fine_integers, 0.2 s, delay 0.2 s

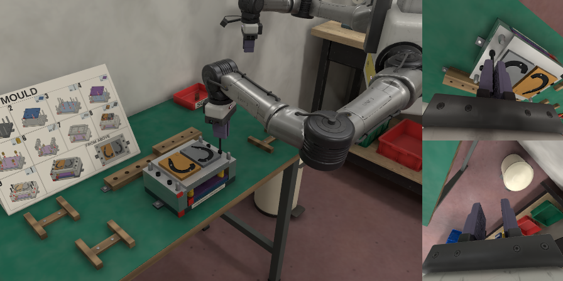R 523 -213 187, 0 1 -100, 27 -96 -1, 28. L 501 372 156, -4 0 -100, 21 98 0, 6. Base. Camera 312 1279 754, 19 -80 -56, -97 -24 1
52260,-21261,18653,-31052,-4352,-29,2781,50121,37236,15560,-3220,-30882,-6,565,0,0,0

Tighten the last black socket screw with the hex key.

52258,-21250,18668,-31050,-4352,-25,2781,50154,37104,16287,4011,-30803,125,0,-7,-3,4
